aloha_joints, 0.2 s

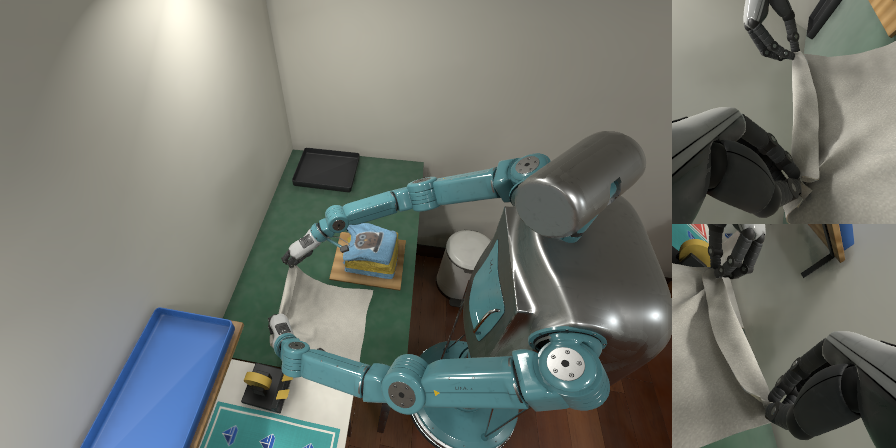R joints 58 16 -55 49 64 -26 -33, 688 -118 152, 39 5 -92, 67 67 32, 0, tips 16 41 123, 20 56 125, 4 55 124. L joints 60 7 -41 28 84 -38 -82, 683 118 128, 38 -6 -92, -46 85 -25, 0, tips 15 -42 122, 21 -56 125, 4 -55 124. Torso joints 397. Base. Camera 373 497 1195, 16 -60 -78, -98 -19 -5
[1.053, 0.131, -0.722, 0.482, 1.474, -0.657, -1.428, 0.00, 0.015, -0.042, 0.122, 0.021, -0.056, 0.125, 0.004, -0.055, 0.124, 1.005, 0.280, -0.957, 0.850, 1.112, -0.462, -0.572, 0.00, 0.016, 0.041, 0.123, 0.020, 0.056, 0.125, 0.004, 0.055, 0.124, 0.397, 0.000, 0.000, 0.000]

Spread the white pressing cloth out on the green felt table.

[1.097, 0.072, -0.670, 0.331, 1.525, -0.628, -1.568, 0.00, 0.017, -0.051, 0.119, 0.020, -0.049, 0.122, 0.004, -0.052, 0.123, 1.012, 0.251, -0.951, 0.786, 1.149, -0.414, -0.641, 0.00, 0.016, 0.052, 0.119, 0.020, 0.047, 0.122, 0.004, 0.053, 0.123, 0.397, 0.000, 0.000, 0.000]
